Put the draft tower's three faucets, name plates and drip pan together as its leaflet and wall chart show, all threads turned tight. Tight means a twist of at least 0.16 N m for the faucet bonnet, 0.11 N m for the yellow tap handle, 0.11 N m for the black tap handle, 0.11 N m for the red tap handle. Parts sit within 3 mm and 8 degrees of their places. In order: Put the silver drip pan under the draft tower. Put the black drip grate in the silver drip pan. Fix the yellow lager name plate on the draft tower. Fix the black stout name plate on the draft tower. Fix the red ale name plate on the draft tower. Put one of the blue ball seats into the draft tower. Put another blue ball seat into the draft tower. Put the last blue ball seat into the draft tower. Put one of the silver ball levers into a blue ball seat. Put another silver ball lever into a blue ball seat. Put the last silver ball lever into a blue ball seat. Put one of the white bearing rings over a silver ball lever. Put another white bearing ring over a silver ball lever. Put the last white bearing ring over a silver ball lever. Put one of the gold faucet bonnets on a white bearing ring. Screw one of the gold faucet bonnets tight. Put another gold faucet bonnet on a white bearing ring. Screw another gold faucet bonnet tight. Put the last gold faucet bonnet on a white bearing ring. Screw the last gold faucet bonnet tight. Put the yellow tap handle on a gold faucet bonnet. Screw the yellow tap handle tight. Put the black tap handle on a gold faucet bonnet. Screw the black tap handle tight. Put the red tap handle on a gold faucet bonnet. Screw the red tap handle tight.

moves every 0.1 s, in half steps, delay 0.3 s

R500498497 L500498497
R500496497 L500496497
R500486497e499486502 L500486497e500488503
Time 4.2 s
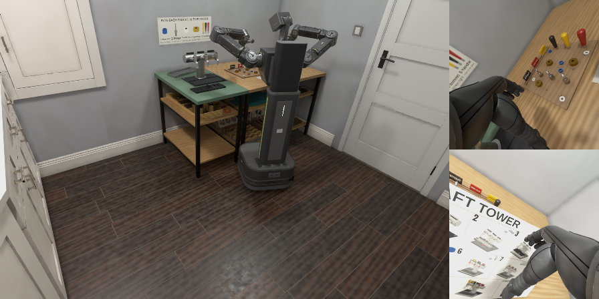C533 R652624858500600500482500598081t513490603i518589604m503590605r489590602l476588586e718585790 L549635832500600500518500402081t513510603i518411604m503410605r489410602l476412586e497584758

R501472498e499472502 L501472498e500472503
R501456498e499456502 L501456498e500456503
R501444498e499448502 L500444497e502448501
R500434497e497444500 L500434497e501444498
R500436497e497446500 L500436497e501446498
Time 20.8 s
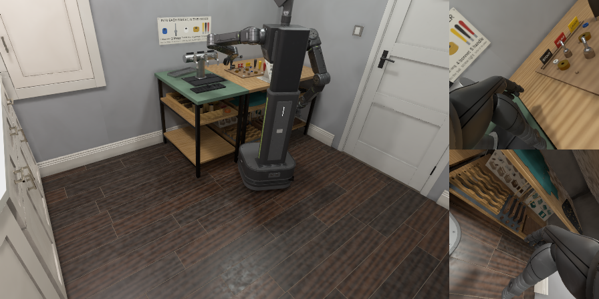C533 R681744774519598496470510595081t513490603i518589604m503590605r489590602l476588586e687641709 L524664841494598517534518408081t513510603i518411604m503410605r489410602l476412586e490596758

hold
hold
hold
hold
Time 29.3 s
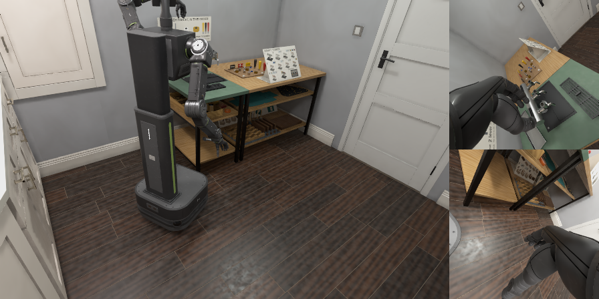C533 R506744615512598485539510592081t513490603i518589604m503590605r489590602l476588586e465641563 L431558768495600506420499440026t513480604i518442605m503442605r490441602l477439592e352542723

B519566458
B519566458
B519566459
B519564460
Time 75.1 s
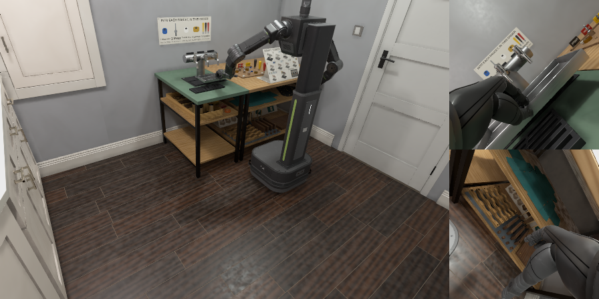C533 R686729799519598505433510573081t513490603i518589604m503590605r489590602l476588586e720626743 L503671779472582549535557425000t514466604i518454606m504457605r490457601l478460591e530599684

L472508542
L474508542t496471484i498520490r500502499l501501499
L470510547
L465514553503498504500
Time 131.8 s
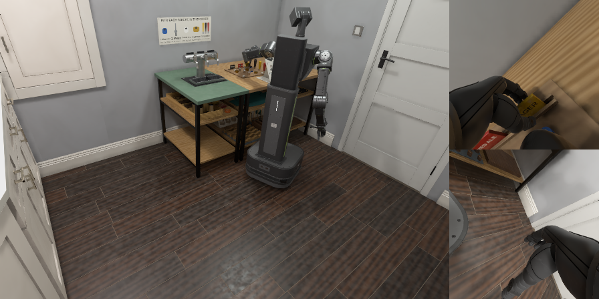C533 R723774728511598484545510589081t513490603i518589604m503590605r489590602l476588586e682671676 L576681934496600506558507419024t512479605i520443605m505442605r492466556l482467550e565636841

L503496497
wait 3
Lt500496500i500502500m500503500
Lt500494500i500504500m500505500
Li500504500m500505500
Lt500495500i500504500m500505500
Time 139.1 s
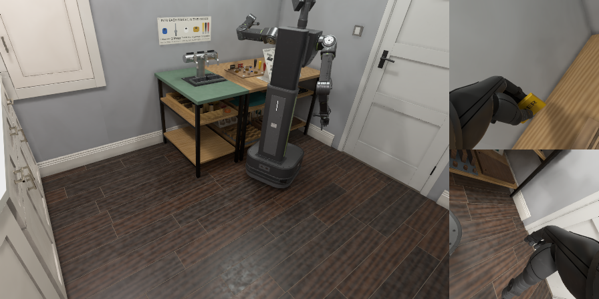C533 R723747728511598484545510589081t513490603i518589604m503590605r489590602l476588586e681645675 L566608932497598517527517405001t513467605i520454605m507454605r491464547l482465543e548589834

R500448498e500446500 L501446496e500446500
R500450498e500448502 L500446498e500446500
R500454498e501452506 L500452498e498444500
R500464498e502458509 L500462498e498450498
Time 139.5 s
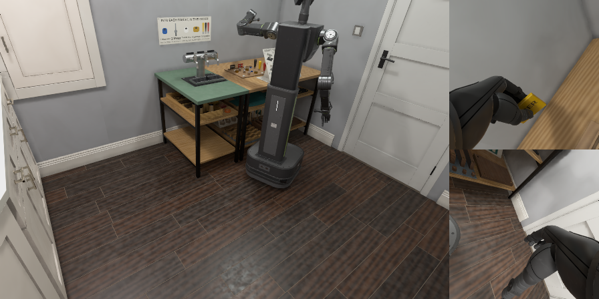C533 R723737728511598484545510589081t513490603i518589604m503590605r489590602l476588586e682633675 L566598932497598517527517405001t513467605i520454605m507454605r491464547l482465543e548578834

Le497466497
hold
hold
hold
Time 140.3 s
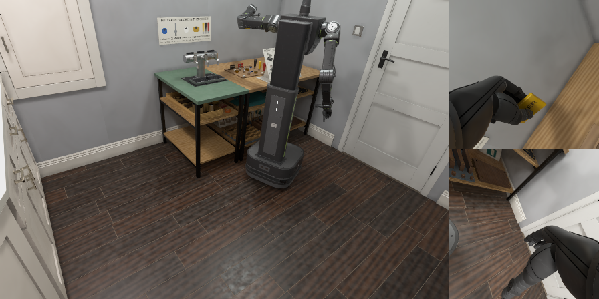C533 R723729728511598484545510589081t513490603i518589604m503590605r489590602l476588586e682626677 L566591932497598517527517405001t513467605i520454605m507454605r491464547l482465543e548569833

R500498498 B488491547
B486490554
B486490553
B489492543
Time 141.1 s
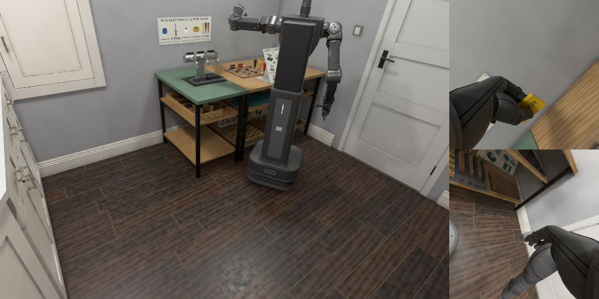C533 R723729736514598487526509596081t513490603i518589604m503590605r489590602l476588586e693626677 L528590903494598517546518413001t513467605i520454605m507454605r491464547l482465543e531569805

B497508543
Lt502481492m497512493 B495510555
B494511564
B493511570
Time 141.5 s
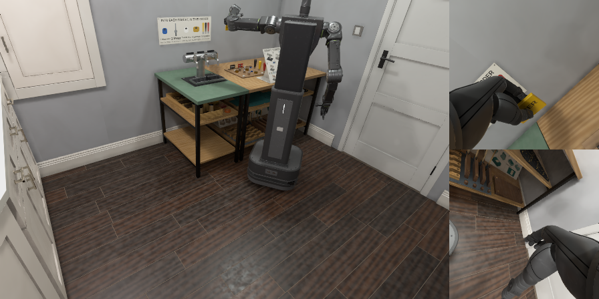C533 R722729742515598487519510598081t513490603i518589604m503590605r489590602l476588586e695626680 L516591897492598515551517416001t513467605i520454605m507454605r491464547l482465543e526569798

Lm502510495 B494511572
B494511570
B494511564
B495510556
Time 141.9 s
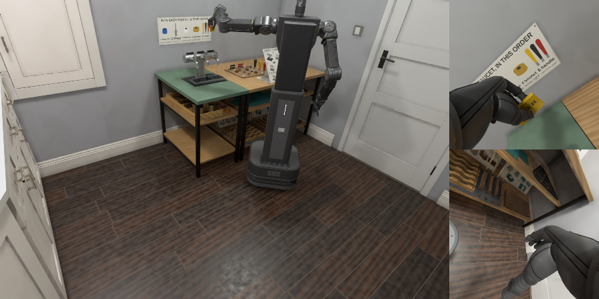C533 R711729756517598490500510600081t513490603i518589604m503590605r489590602l476588586e698626690 L480591868490598514567517428000t513468605i520454605m501456604r491464547l482465543e510569775

B496507544
B497505531
B499503515
hold
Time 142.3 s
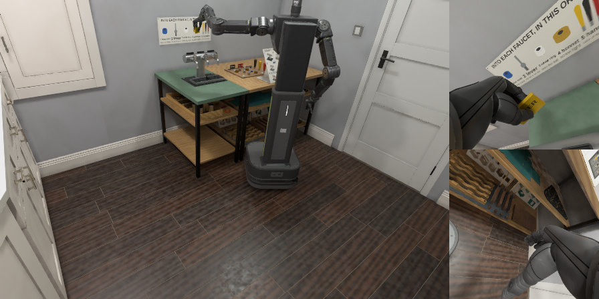C533 R700729769519598494482510598081t513490603i518589604m503590605r490590602l476588586e699626702 L452591836488598512579517441001t513468605i520454605m504455605r491464547l482465543e498569749

hold
Lt500480491m500509495
hold
hold
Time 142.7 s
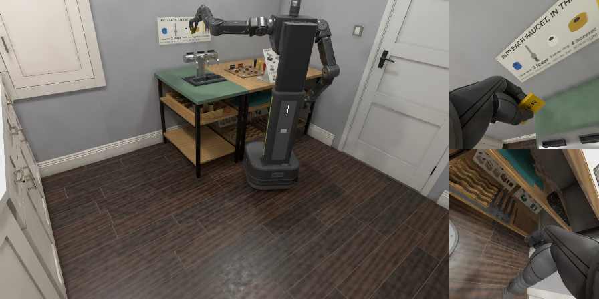C533 R697729771519598494478510597081t513490603i518589604m503590605r489590602l476588586e698626705 L447590829487598512581517444001t513468605i520454605m504455605r491464547l482465543e495569741

hold
Le498488497
Le498482494
Re500498500 Le498476494
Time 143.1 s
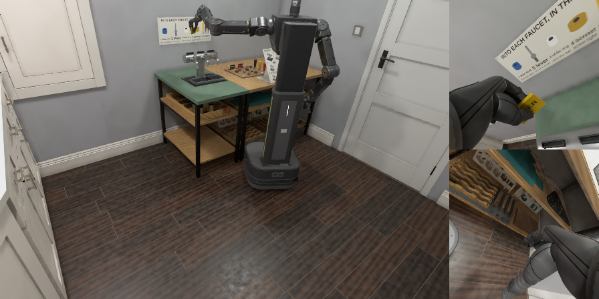C533 R697729771519598495478510597081t513490603i518589604m503590605r489590602l476588586e698626705 L446591829487598511581517444001t513467605i520454605m505455605r491464547l482465543e495569741

hold
Re502500499 Le499484496
hold
hold
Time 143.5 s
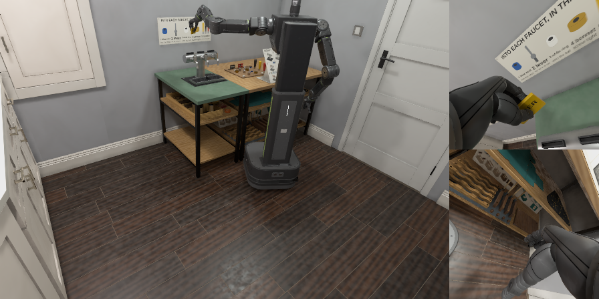C533 R697729771519598494478510597081t513490603i518589604m503590605r489590602l476588586e698626705 L447591829487598511581517444001t513467605i520454605m505455605r491464547l482465543e495567740

Re502500499 Le500488497
hold
hold
Le500494500
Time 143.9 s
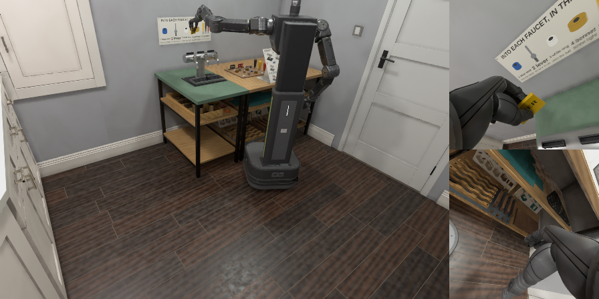C533 R697729771519598494478510597081t513490603i518589604m503590605r489590602l476588586e699626705 L447591829487598511581517444001t513467605i520454605m505455605r491464547l482465543e495565740

hold
Le500496500
Lt499481492e500498500
Le501500502
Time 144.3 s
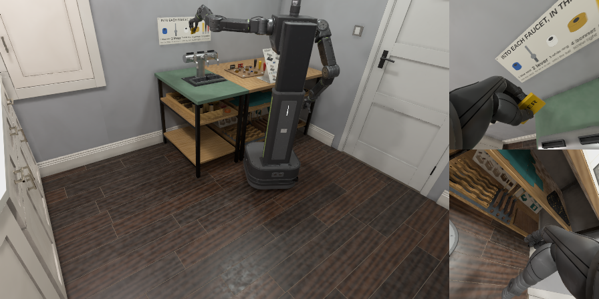C533 R697729771519598494478510597081t513490603i518589604m503590605r489590602l476588586e699626705 L447591829487598511581517444001t513467605i520454605m505455605r491464547l482465543e495563740

Le500500503
Le500500503
Le501500502
Le500500500
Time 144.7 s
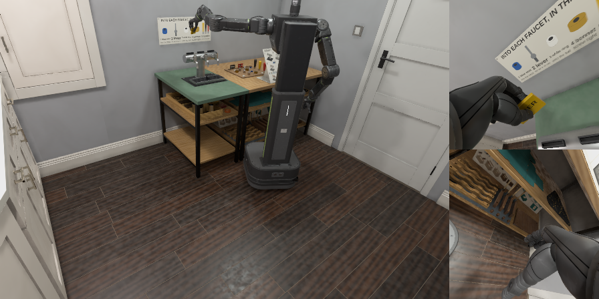C533 R697729771519598494478510597081t513490603i518589604m503590605r489590602l476588586e699625705 L447591829487598511581517444001t512467605i520454605m505455605r491464547l482465543e495563740

Le500500500
Le500500500
Le500500500
Le500500500
Le502500499
Le500500500
Le500500500
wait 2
L491514482501508504500
L479534463502516506500
L468562449503528510500
L468582446505534514500
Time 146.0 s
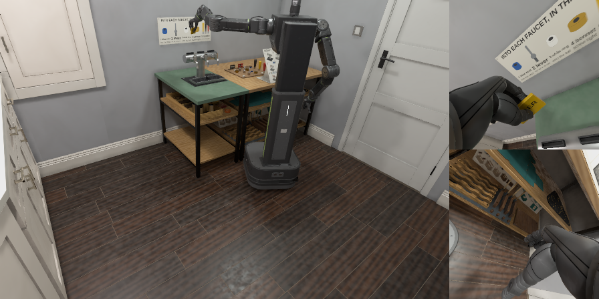C533 R697729771519598494478510597081t513490603i518589604m503590605r489590602l476588586e699626705 L447591829487598512581517444001t512467605i520454605m505454605r491464547l482465543e495563740

L478596459504534515500
L489598476505532514500
L497590490503528510500
L502578496502522509500
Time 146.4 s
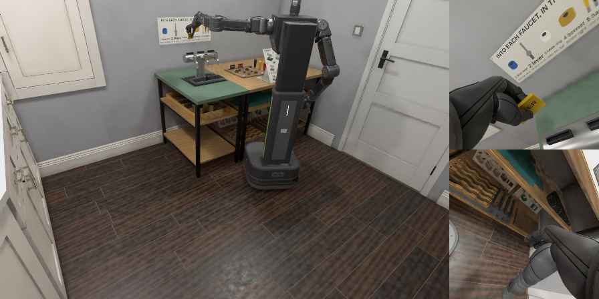C533 R697729771519598495478510597081t513490603i518589604m503590605r489590602l476588586e699626705 L441604821482597516568524431001t512467605i520454605m505454605r491464547l482465543e495562729

L503562498502516506500
L503544498501510504500
L503526498
hold
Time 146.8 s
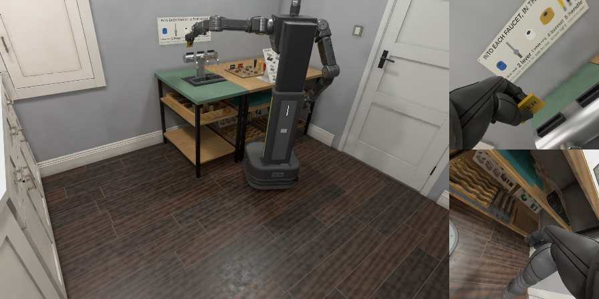C533 R697729771519598494478510597081t513490603i518589604m503590605r489590602l476588586e699626705 L440617820479596520557528423001t512467605i520454605m505454605r491464547l482465543e495563728

hold
hold
hold
L501504502499500498500
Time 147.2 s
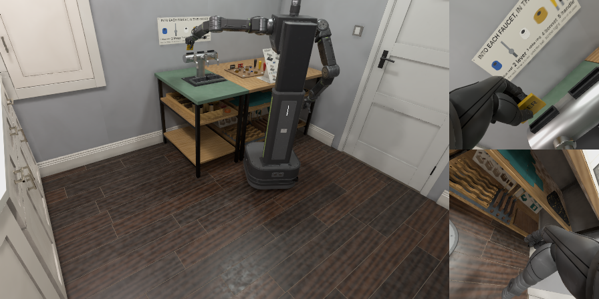C533 R697729771519598495478510597081t513490603i518589604m503590605r489590602l476588586e699626705 L440622819479595521554529421001t512467605i520454605m505454605r491464547l482465543e495564729

L501510502496500498500
L501516502494500495500
L501518502494500495500
L501516502
L503514500
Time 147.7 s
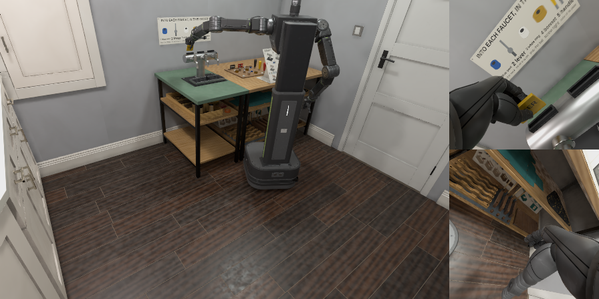C533 R697729771519598495478510597081t513490603i518589604m503590605r489590602l476588586e699626705 L440623819480596520554528421001t512467605i520454605m505454605r491464547l482465543e495564730

L506508501
L507504502
L506502501502502496500
L503502500504504492500
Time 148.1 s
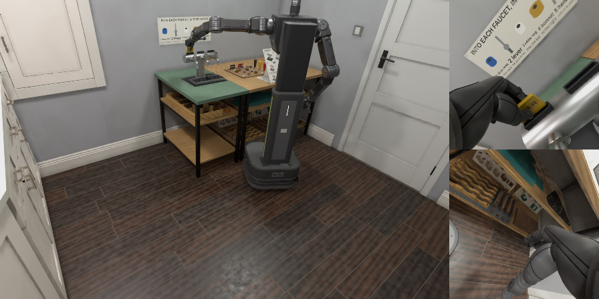C533 R697729771519598494478510597081t513490603i518589604m503590605r489590602l476588586e699626705 L440626820482597517555525420001t512467605i520454605m505454605r491464547l482465543e495565732

L503502498505502494500
L505502496
L506502495502500499500
L504502495499500498500
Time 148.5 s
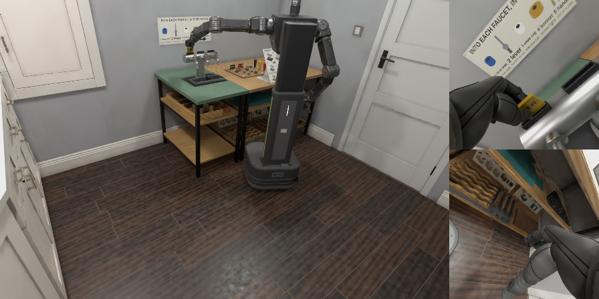C533 R697729771519598495478510597081t513490603i518589604m503590605r489590602l476588586e699626705 L440626820485597519555524420001t512467605i520454605m505454605r491464547l482465543e495565732

L500502500488500491500
L496502505478500484500
L495500509470500478500
L496500511470502478500
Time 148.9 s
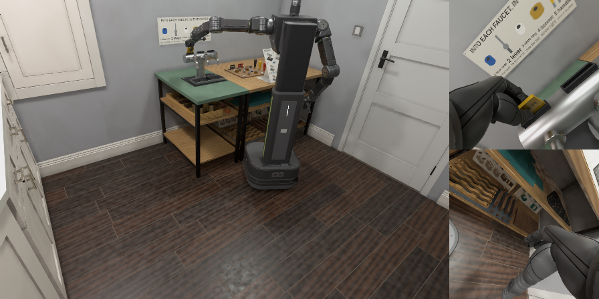C533 R697729771519598495478510597081t513490603i518589604m503590605r489590602l476588586e699626705 L441627819486597520555524420001t512468605i520454605m505454605r491464547l482465543e495565731

L499502508478502484500
L499506506488500491500
L501506502
hold
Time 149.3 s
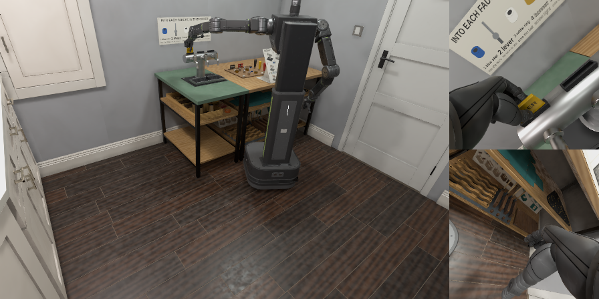C533 R697729771519598494478510597081t513490603i518589604m503590605r489590602l476588586e699626705 L440628820498600504557505418001t512468605i520454605m505454605r491464547l482465543e495567739

L502500499
Lt501481492
hold
hold
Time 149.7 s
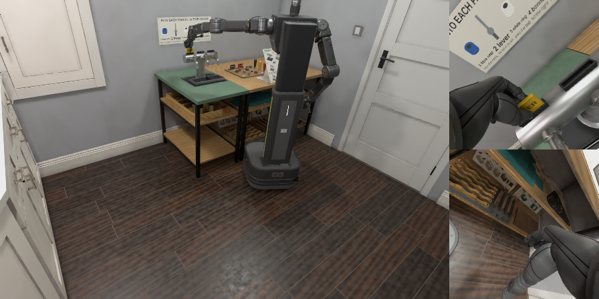C533 R697729771519598495478510597081t513490603i518589604m503590605r489590602l476588586e699626705 L440629820500600501557500418001t512467605i520454605m505454605r491464547l482465543e495568743

Lt500490497i499505498m500505498
Lt499500500i500501500m500501500
Lt500501500i500499500m500499500
Lt500501500i500498500m500498500
Lt500501500i500497500m500497500
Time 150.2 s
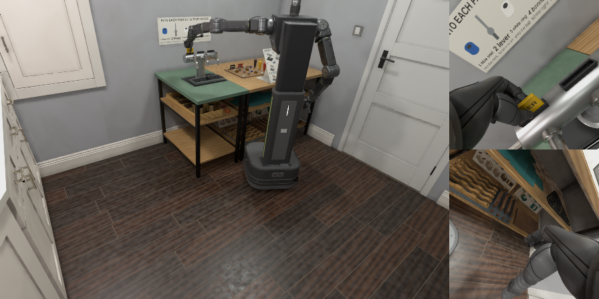C533 R697729771519598495478510597081t513490603i518589604m503590605r489590602l476588586e699626705 L440629820500600501557500418001t512468605i520454605m506454605r491464547l482465543e495568743

Lt500502500i500497500m500497500
Lt500508499i500492500m500492500r500500502l500500501
Lr500501503l500502505
Lm500494500r500502506l500501504
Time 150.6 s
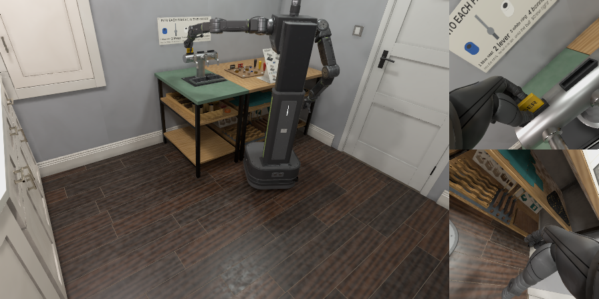C533 R697729771519598494478510597081t513490603i518589604m503590605r490590602l476588586e699626705 L439629820500600501557500418006t512470605i521451605m506452605r491464547l482465543e495568743

Lr500501503l500500502
Ll501500501
Li499499500r500500502l501500501
hold
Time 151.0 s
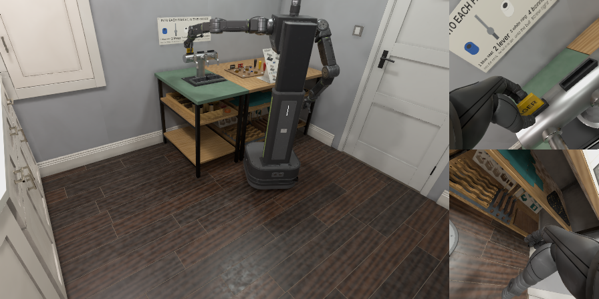C533 R697729771519598494478510597081t513490603i518589604m503590605r489590602l476588586e699626705 L439629820500600501557500418020t512477604i521444605m506444605r491466550l481467547e495568743

Ll500500501
L503488500r500500502l500500501
L503470500l500500501
L502452499l500500501
L502442499
L503450498
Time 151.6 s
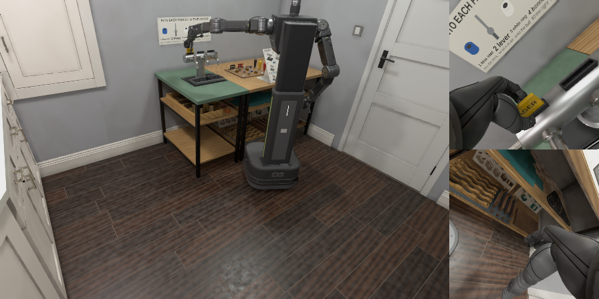C533 R697729771519598494478510597081t513490603i518589604m503590605r490590602l476588586e699626705 L439629820500600501557500418022t512478604i520443605m506443605r491466554l482467548e495568743

L502466499
hold
hold
L503498500
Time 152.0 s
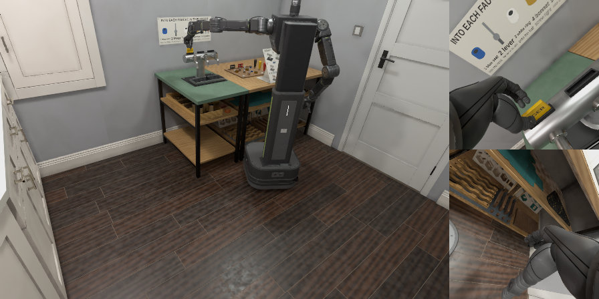C533 R697729771519598494478510597081t513490603i518589604m503590605r489590602l476588586e699626705 L439620821500600501557501418022t512478604i520443605m506443605r491466555l482467549e495566741

hold
Lt500501500i500499500m500499500
L503490498500496500500
L503480498500488500500
L502470499500480500500
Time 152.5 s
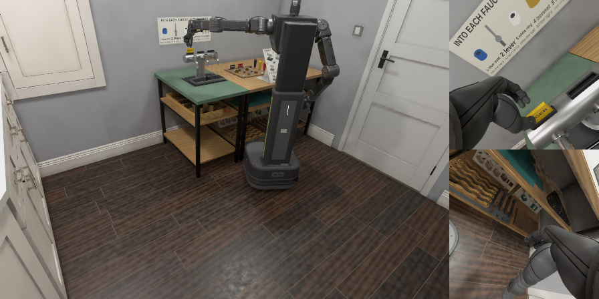C533 R697729771519598494478510597081t513490603i518589604m503590605r489590602l476588586e699626705 L439619821500600501557500418022t512478604i520443605m506443605r491466555l482467549e495566741

L502464499500472500500
L503462500500472500500
L503462500500472500500
L503464500500476500500
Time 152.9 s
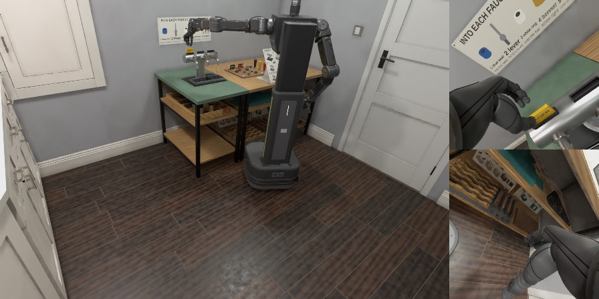C533 R697729771519598494478510597081t513490603i518589604m503590605r489590602l476588586e699626705 L439616820500600501563500422024t512479604i520442605m506442605r491466555l482467549e495566740

L502470499500480500500
L502480499
L502490499498494501500
hold
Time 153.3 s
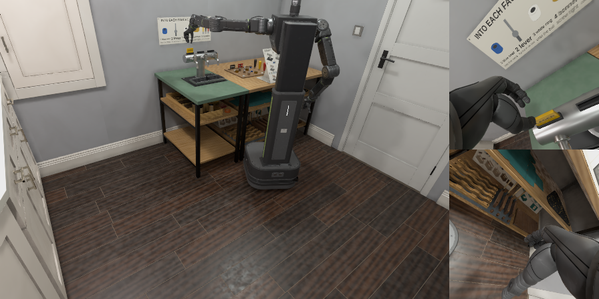C533 R697729771519598494478510597081t513490603i518589604m503590605r489590602l476588586e699626705 L439610821501600501574500433024t512479604i520442605m506442605r491466555l482467549e495565740

hold
hold
hold
B500499492
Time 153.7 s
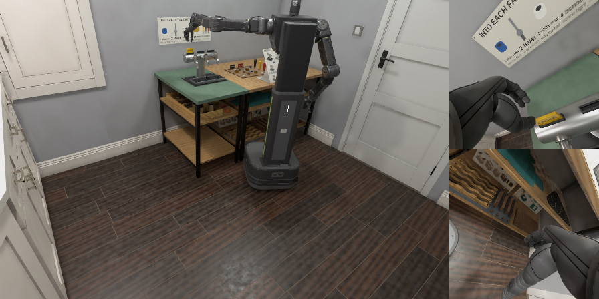C533 R697729771519598494478510597081t513490603i518589604m503590605r489590602l476588586e699626705 L439608820500600500577500436024t512479604i520442605m506442605r491466555l482467549e495565740

B500498479
B500497463
B500495450
B499494440
B499493433
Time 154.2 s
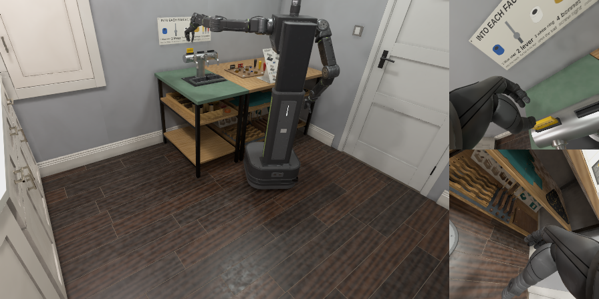C533 R699729769519598494481510598081t513490603i518589604m503590605r489590602l476588586e699626703 L442608825500600500575500434024t512479604i520442605m506442605r491466555l482467549e496565744

B499493428
B500493428
B500494432
L501498498 B500494438
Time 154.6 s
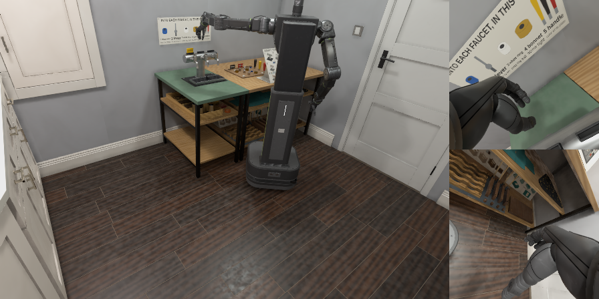C533 R708729756518598491498510599081t513490603i518589604m503590605r489590602l476588586e697626691 L465608856500600500563500422024t512479604i520442605m506442605r491466555l482467549e504565766

B499495448
B499496461
B500498476
B501499488
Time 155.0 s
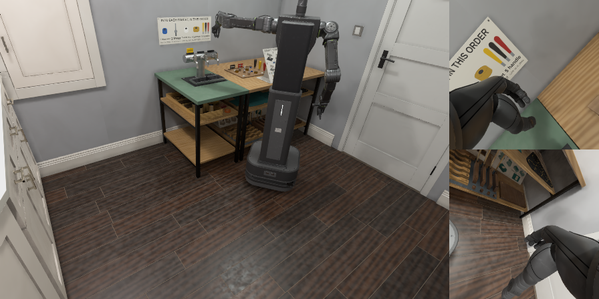C533 R716729737515598487520510597081t513490603i518589604m503590605r489590602l476588586e690625675 L502608888500600500544500410024t512479604i520442605m506442605r491466555l482467549e521565794

B503502486
B506506472
B510510455
B512512446
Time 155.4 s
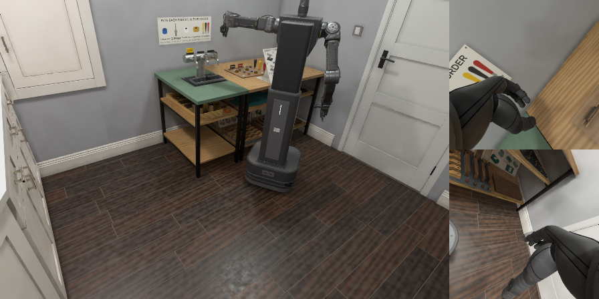C533 R718729731514598486526510596081t513490603i518589604m503590605r489590602l476588586e688625672 L513608896500600500538500408024t512479604i520442605m506442605r491466555l482467549e525565799

B512512447
B509509457
B505505473
hold
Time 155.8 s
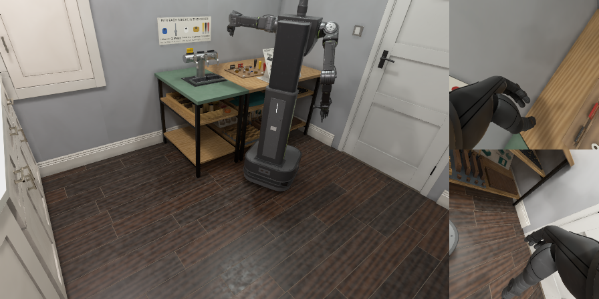C533 R716729725513598485537510592081t513490603i518589604m503590605r489590602l476588586e680626671 L533608913500600500527500404024t512479604i520442605m506442605r491466555l482467549e533565816

hold
hold
hold
hold
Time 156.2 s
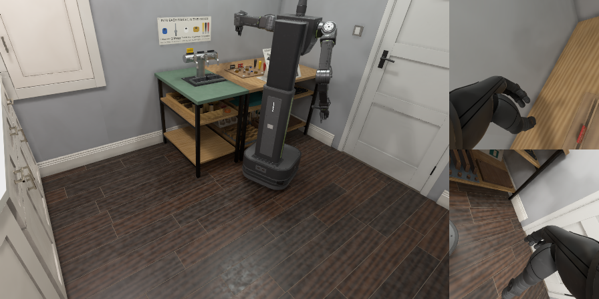C533 R715729722511598483545510589081t513490603i518589604m503590605r489590602l476588586e674625670 L549608925500600500518500402024t512479604i520442605m506442605r491466555l482467549e540564828

hold
hold
hold
hold
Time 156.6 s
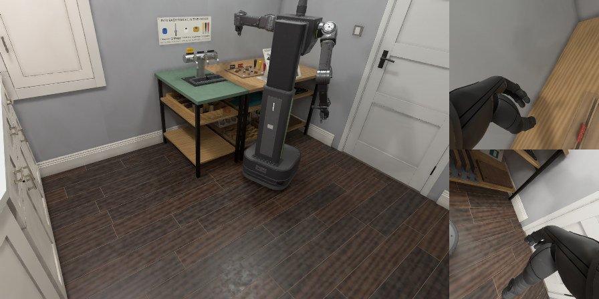C533 R715729722511598484545510589081t513490603i518589604m503590605r489590602l476588586e674626670 L548608925500600500518500402024t512479604i520442605m506442605r491466555l482467549e540565827

hold
L505512497496496507500
L507528495490494516500
L509544496484490527500
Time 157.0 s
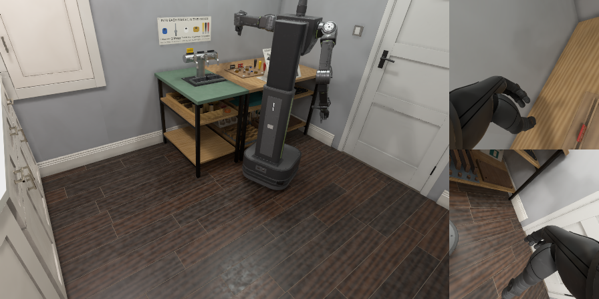C533 R715729722511598484545510589081t513490603i518589604m503590605r489590602l476588586e674626670 L548608925500600500518500402024t512479604i520442605m506442605r491466555l482467549e540565827

L502556498481486533500
L490572506483480533500
L470586514487474532500
L446598523493470531500
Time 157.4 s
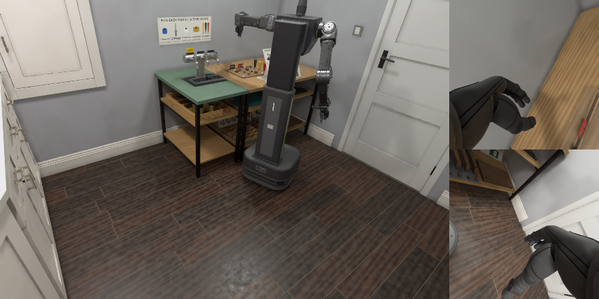C533 R715729722511598484545510589081t513490603i518589604m503590605r489590602l476588586e674626670 L549612924493600495521497402024t512479604i520442605m506442605r491466555l482467549e542565830

L429602527498468526500
L428604511505468515500
L440606485509472504500
L459606452517478489500
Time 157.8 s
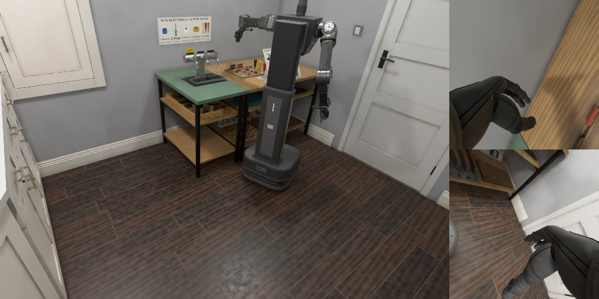C533 R715729722511598484545510589081t513490603i518589604m503590605r489590602l476588586e674626670 L544626926476596484535493407024t512479604i520442605m506442605r491466555l482467549e552571837

L477606427521484478500
L495598411520488474500
L508590408518492475500
L512578417515494477500
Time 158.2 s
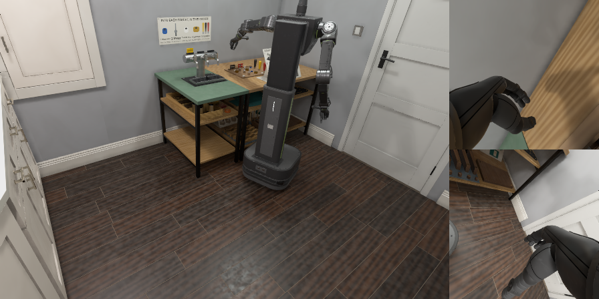C533 R715729722511598483545510589081t513490603i518589604m503590605r489590602l476588586e674626670 L534644926475595483551498414024t512479604i520442605m506442605r491466555l482467549e559579840

L513568431513494476500
L509554451511494478500
L505540466510496482500
L502522482
